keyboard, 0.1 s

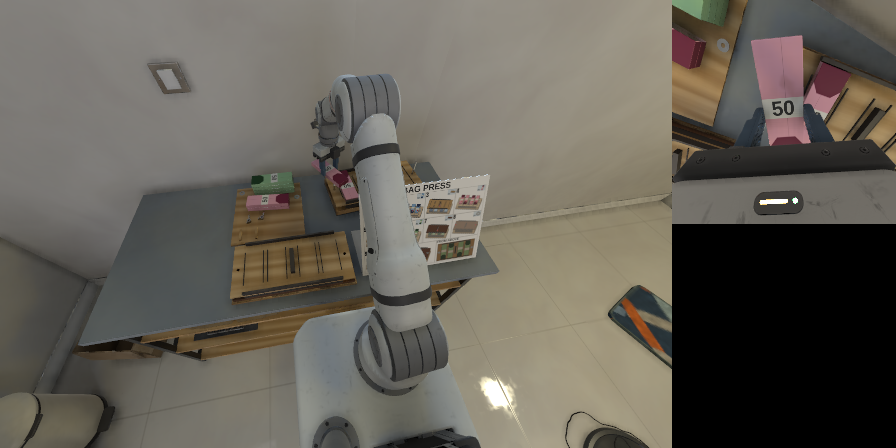R -26 598 713, -1 100 0, 76 1 65, 50. Base. Head -10 53. Camera 755, 0 80 60, 100 0 0

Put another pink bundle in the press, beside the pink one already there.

> d26 f1 w6 e5 x1
